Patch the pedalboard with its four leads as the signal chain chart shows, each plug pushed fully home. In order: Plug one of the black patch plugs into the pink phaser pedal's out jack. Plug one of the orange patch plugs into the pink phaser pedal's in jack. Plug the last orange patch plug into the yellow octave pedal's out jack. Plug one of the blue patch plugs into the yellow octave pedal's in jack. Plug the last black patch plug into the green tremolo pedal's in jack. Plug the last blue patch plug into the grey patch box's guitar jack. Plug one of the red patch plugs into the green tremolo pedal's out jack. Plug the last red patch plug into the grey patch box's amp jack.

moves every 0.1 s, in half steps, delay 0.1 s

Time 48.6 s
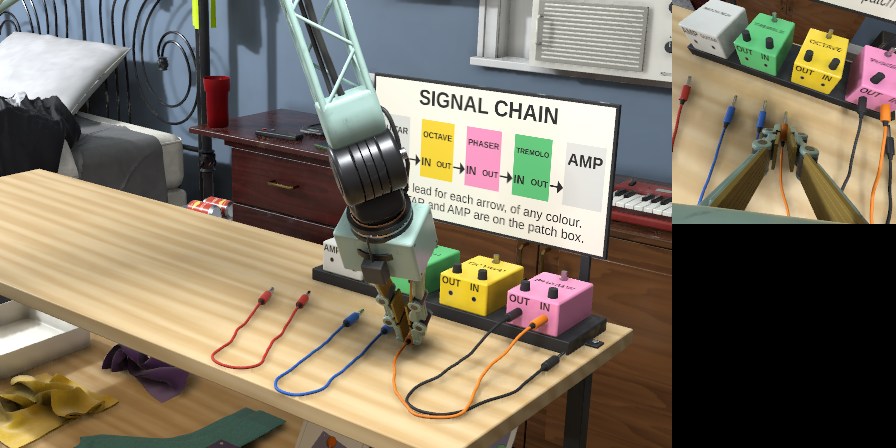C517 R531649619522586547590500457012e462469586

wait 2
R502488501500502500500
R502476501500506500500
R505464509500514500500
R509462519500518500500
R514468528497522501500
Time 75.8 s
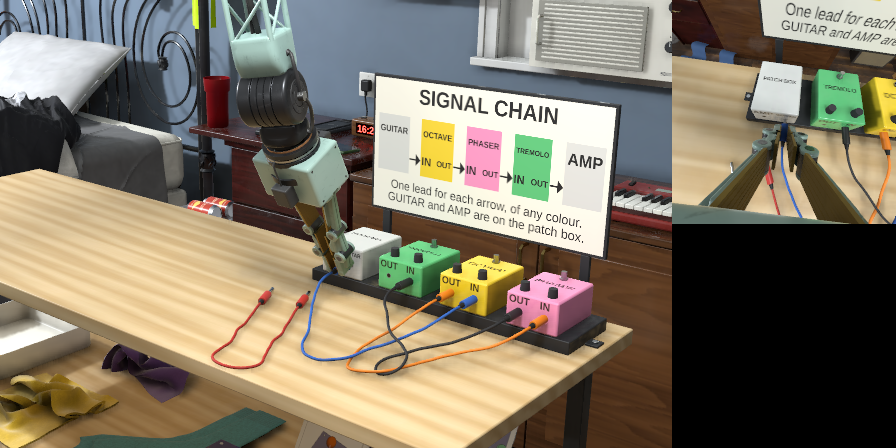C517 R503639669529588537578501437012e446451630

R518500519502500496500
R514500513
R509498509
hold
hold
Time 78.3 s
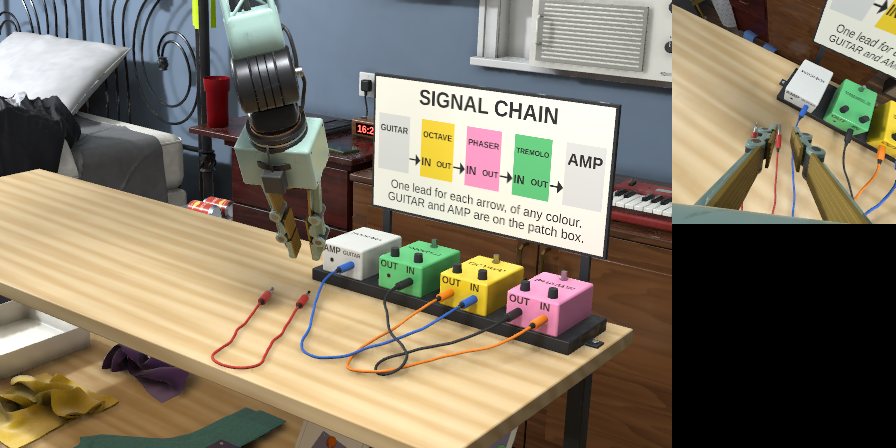C517 R488628655513587547597499474027e440442613

R487516499
R498516505
R501512507
R503506503
hold
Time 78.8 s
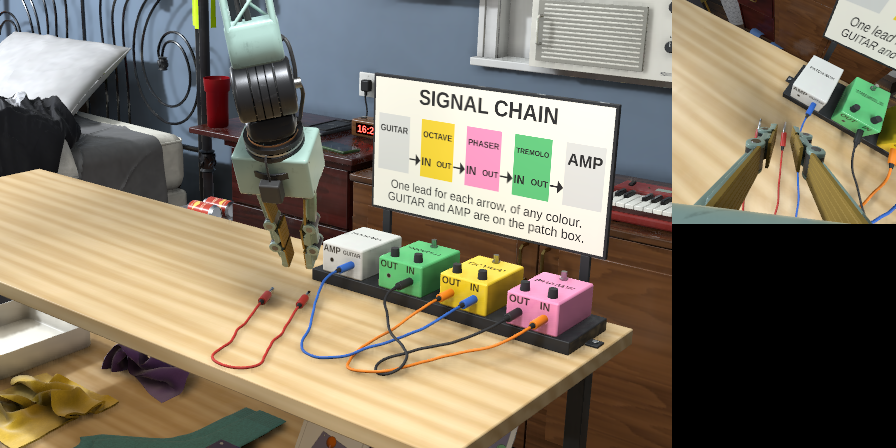C517 R486632656512587547597499475027e442444613

hold
hold
R498514499500498500500
R496530498
R499548497
R499558497
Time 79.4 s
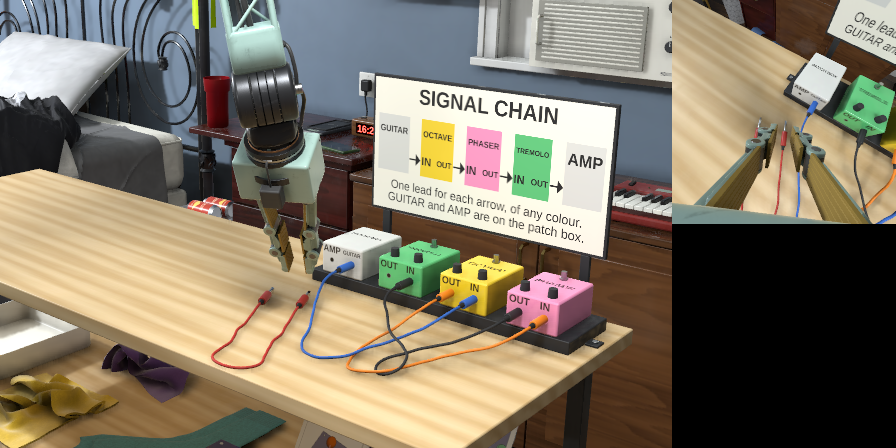C517 R486636656512587547597500476027e447449614

R503556497500500500500
R508544497
R508530497
R504522500
R500508500
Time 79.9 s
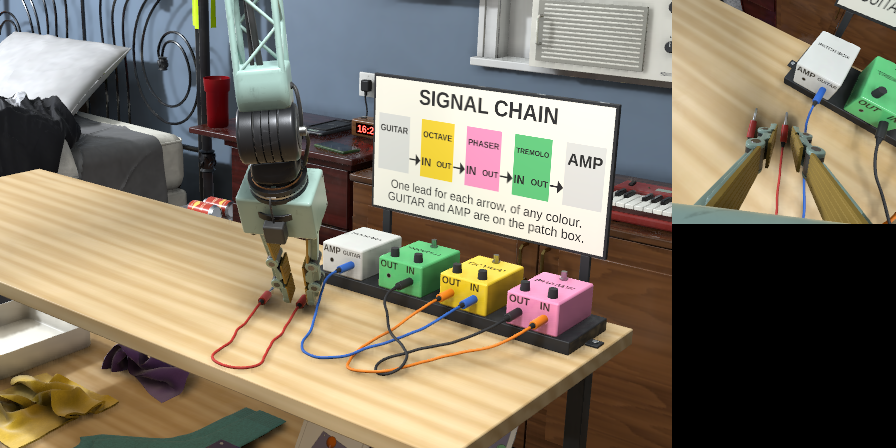C517 R487649655511587547597500477027e456459614

hold
R500500500
R500502500500500500472
hold
R501500498
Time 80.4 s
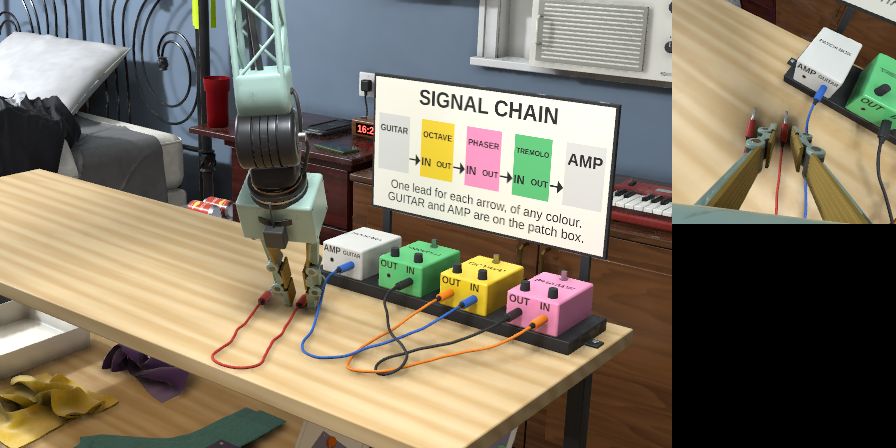C517 R487649655512587547597500477027e456459614

hold
hold
hold
hold
hold
R500484500
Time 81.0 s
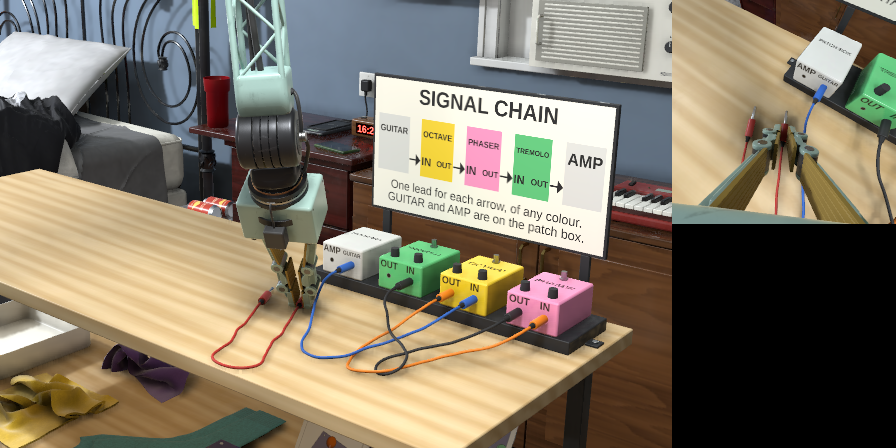C517 R487649655511587547597500477012e456459613

R502466501
R508440497500506500500
R518426495499514502500
R530436487499522502500
R544458480500528500500
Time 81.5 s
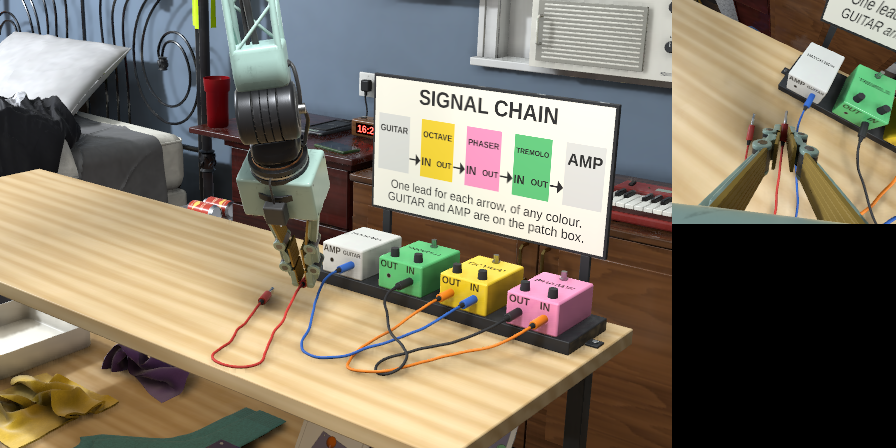C517 R490635654515588546595500469012e445447613

R555480476501532498500
R555492474501534498500
R553502480501536498500
R548510482499534497500
R543524487497522497500
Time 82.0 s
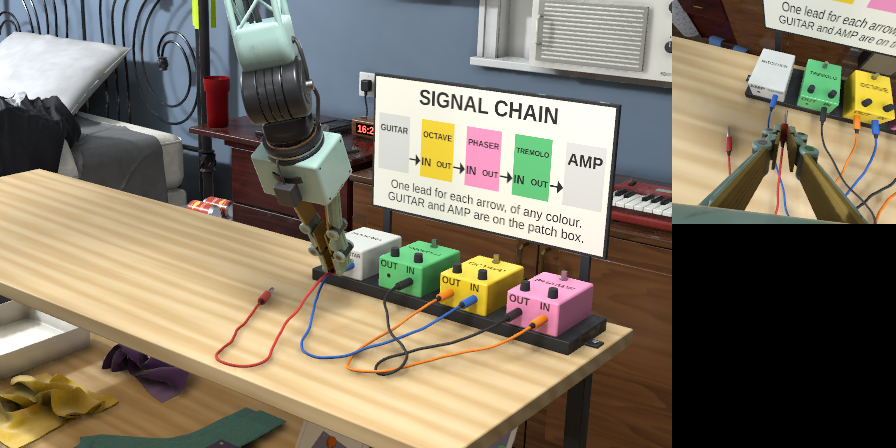C517 R504632648527587540581502442012e445446612

R540536494
R531532505
R521518512
R514506513
R510502511
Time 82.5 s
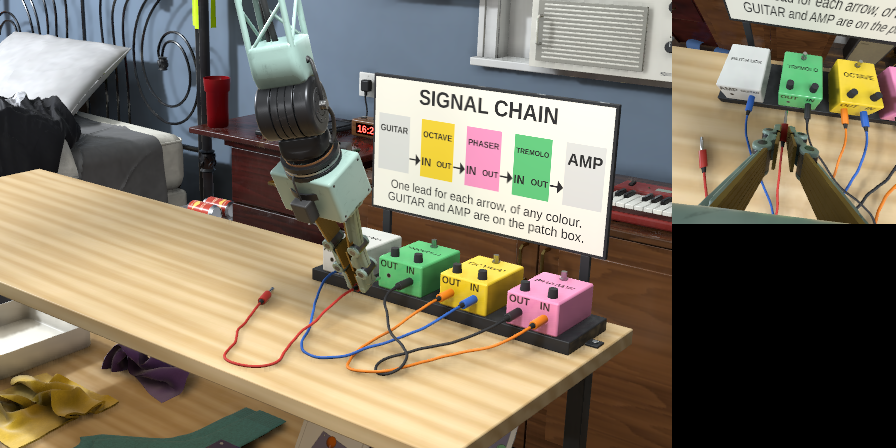C517 R512639649531587538578500437012e450452614

R506500507500500500500
R502500505
R501500503
hold
hold
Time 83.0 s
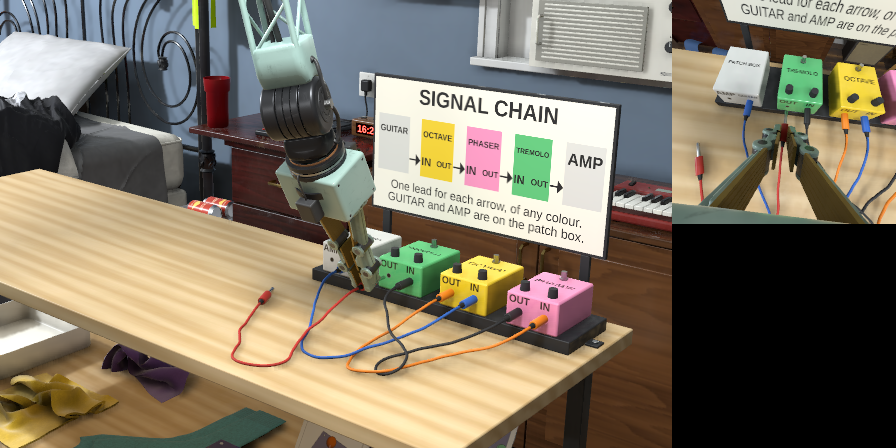C517 R513639650531588537577500437012e450453615

R505500504
R509500509
R510500511
R509498513
R512498517
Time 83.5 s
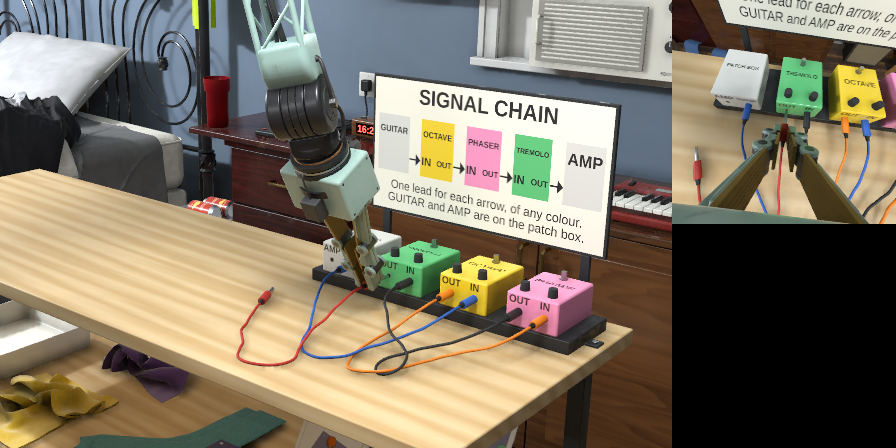C517 R515639652530588537578500437012e451453616

R514500517
R516500518
R518498519
R519500522
R517498521
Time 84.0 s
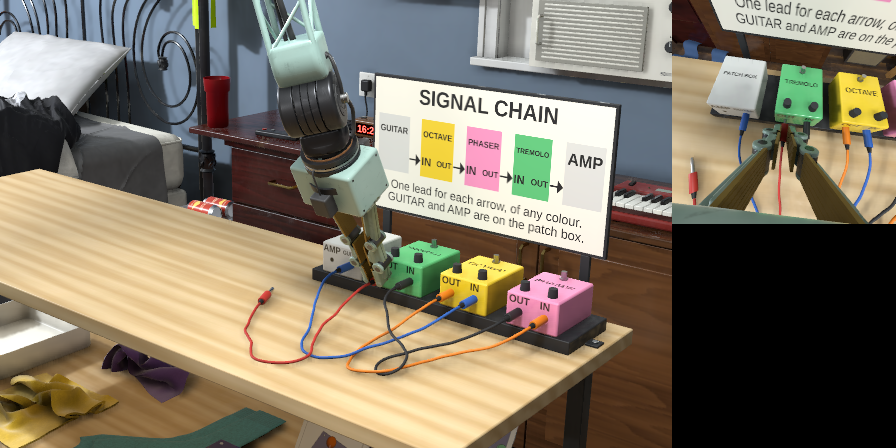C517 R518639656530588537578500437012e451454619

R516500518
R512500512
hold
hold
R505498504
R500500500503500497516
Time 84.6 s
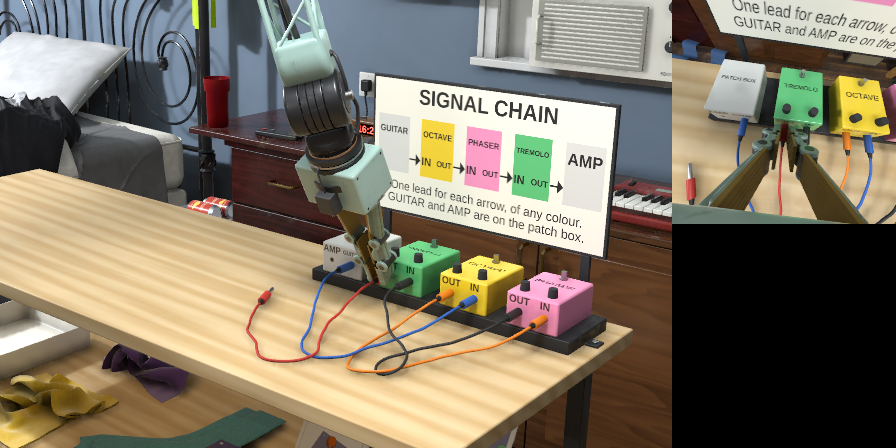C517 R520639658530588536577500437012e451455621

hold
R500498500
hold
hold
hold
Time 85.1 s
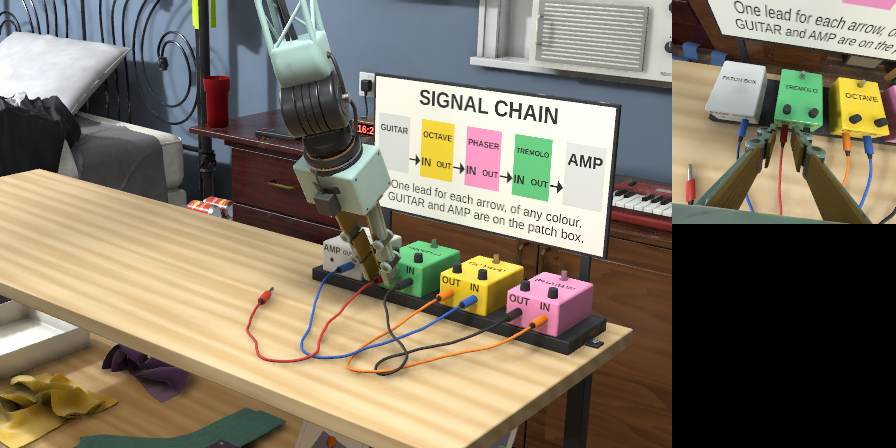C517 R520638658531587538578500437028e451455620

hold
R497488497
R493474492
R475460491500496500500
R458458492499488502500
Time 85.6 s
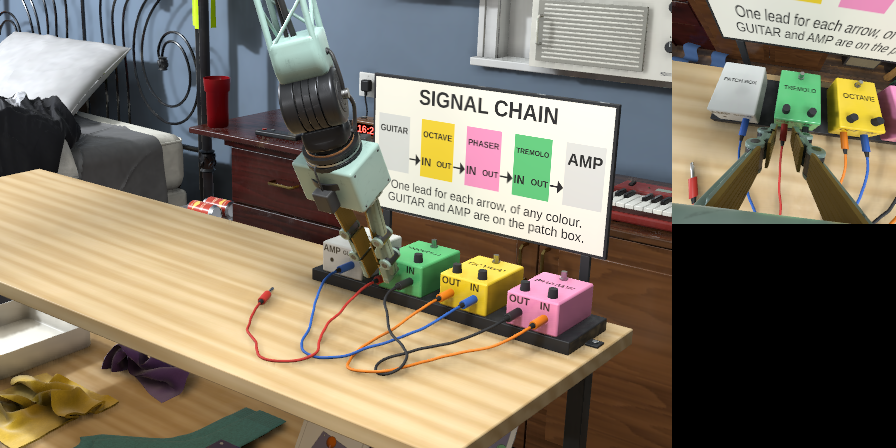C517 R518635657531587538578500437028e448450619

R434466496499480502500
R412478500499474502500
R403486502499472502500
R397492500498472504500
R396498502500472504500
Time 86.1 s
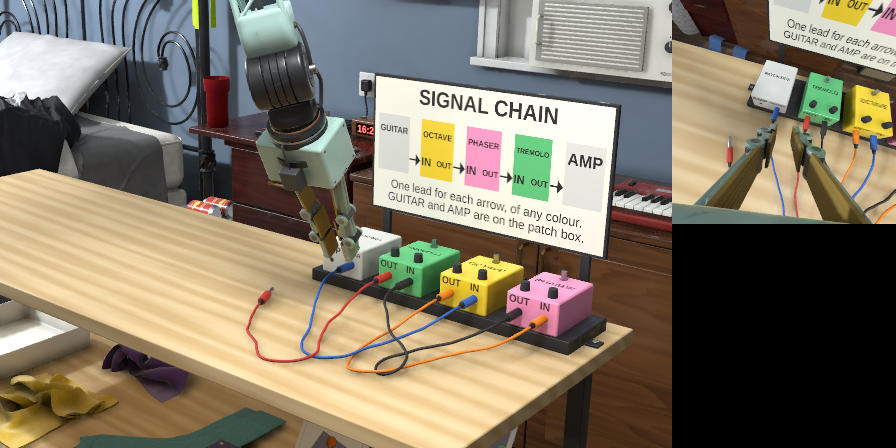C517 R497627656524588542589498454028e438441616

R400502503500472504500
R411504502500472504500
R424504503500474504500
R445512506500484504500
R464522512500492504500
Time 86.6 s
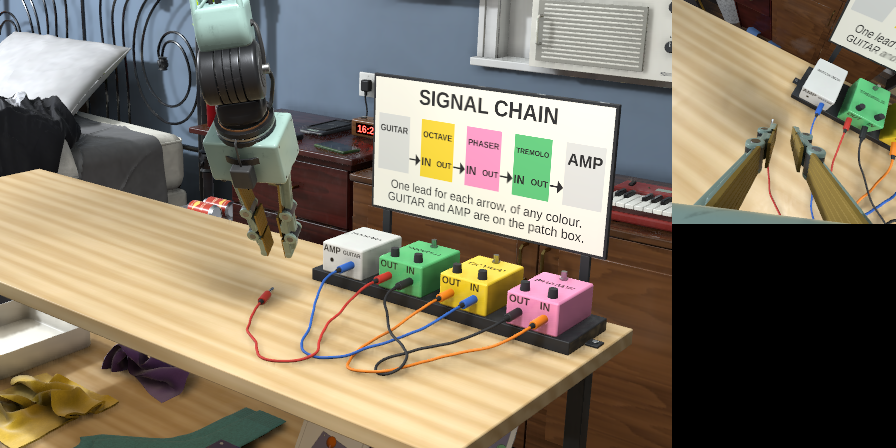C517 R476627656514588545596498473028e435438615

R481524513
R495518511
R501510507
R500506504
R499502502
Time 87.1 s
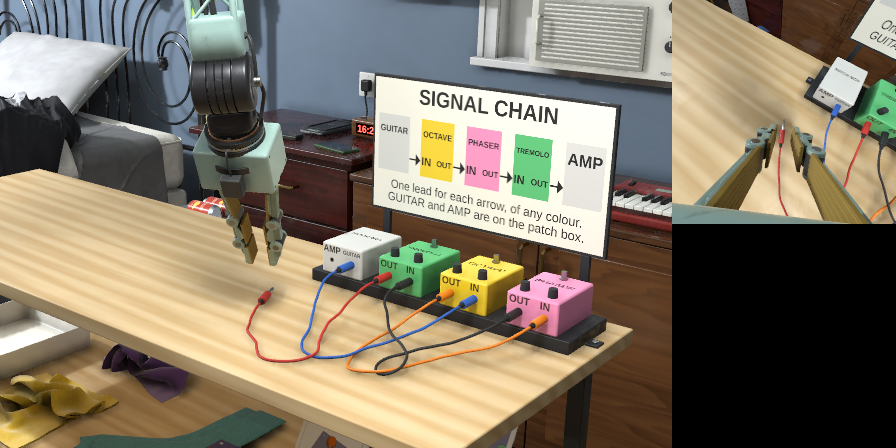C517 R471632659511588545597499477028e439441617

hold
hold
hold
R500512500
R500528500
R499548502
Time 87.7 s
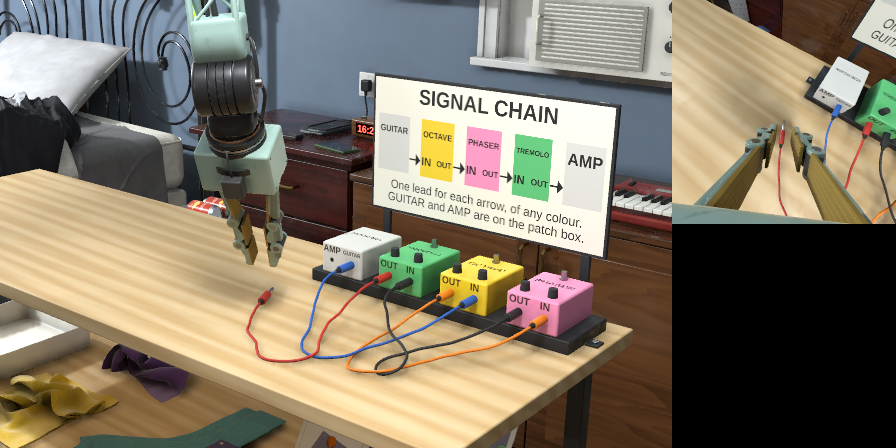C517 R471632659511588545597500477028e439442618

R499558502500502500500
R500556500
R501544498
R501530498
R500520500
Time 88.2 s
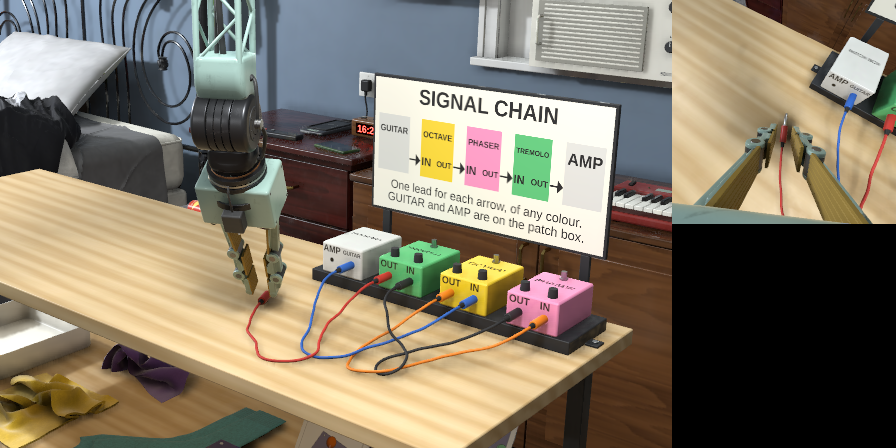C517 R471647659511588546597500476028e452455619

R498510499
hold
hold
R500500500500500500472
hold
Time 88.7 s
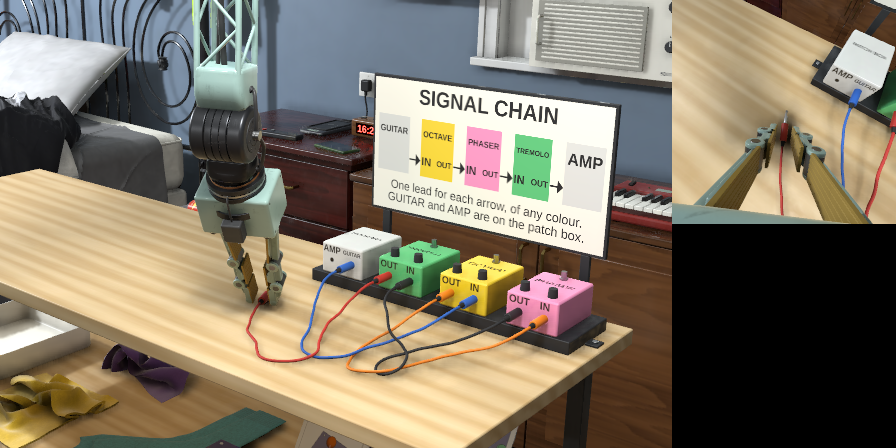C517 R471649659511588546597500476028e453457619

hold
hold
hold
hold
hold
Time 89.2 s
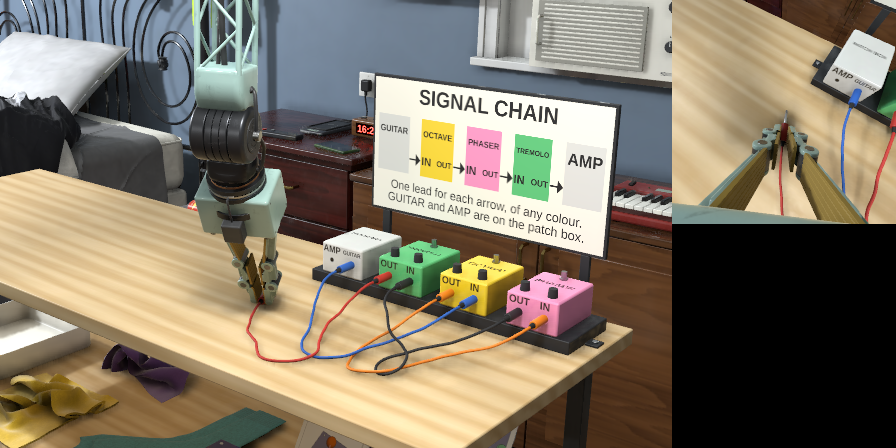C517 R471649659511588546597500476012e453457619

hold
R500488500500504500500
R502476501500510500500
R510466507500518500500
R523462513500526500500
R535470516500530500500
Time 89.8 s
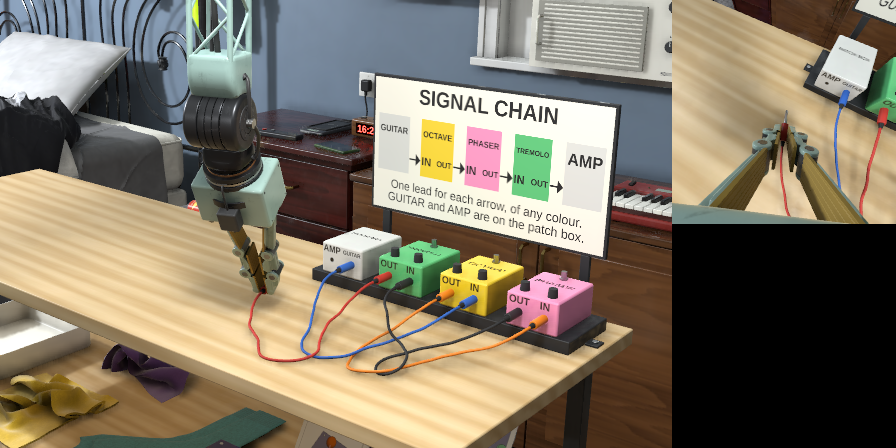C517 R473644660516588544594500466012e449452620

R543482517498534499500
R547490521498532499500
R545490522499530497500
R536492516499524497500
R524496511499516497500
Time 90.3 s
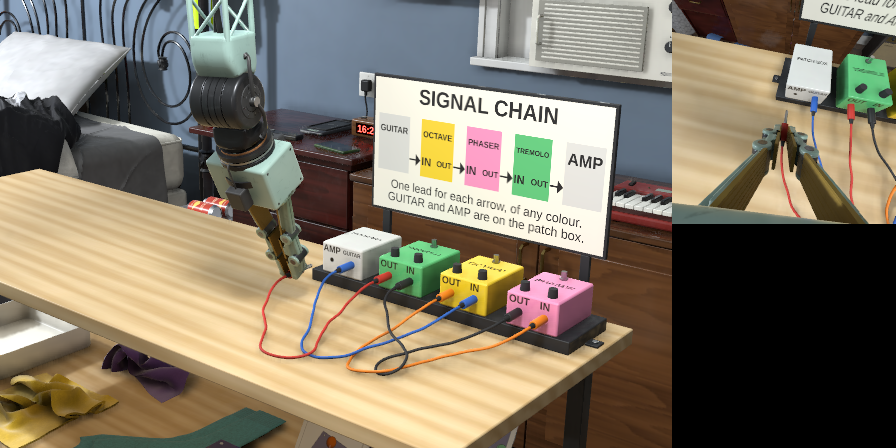C517 R484639665527589538581501441012e443448628

R517498512
R519498517
R518500515
R510500511
R506500507
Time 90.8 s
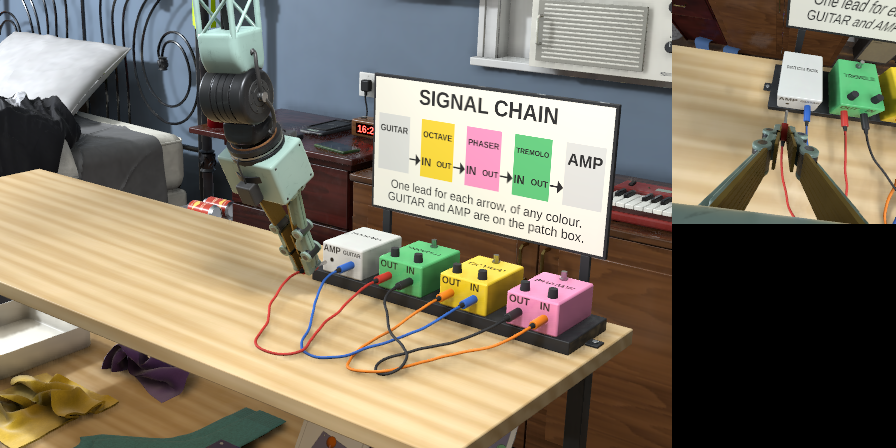C517 R489639669529589536578500437012e443448633

R503498503
R502498501
hold
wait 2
R504502506
R506502511
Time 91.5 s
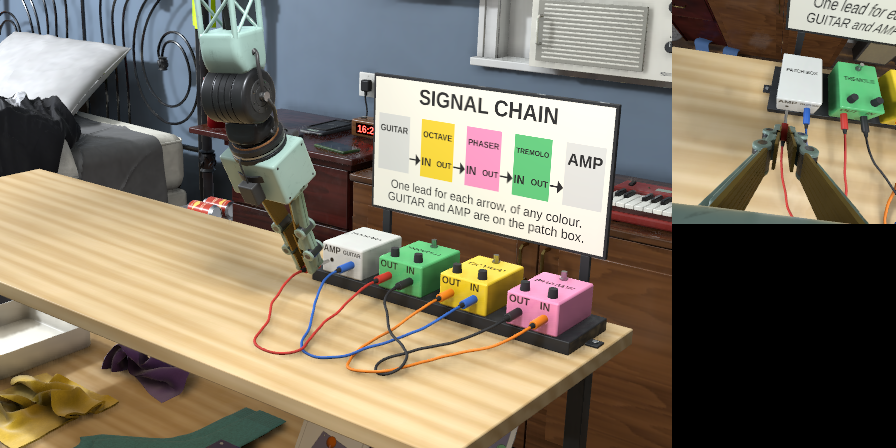C517 R489639670530588536578500437012e442448633

R508500512
R508498510
R513498515
R516500518
R516500518
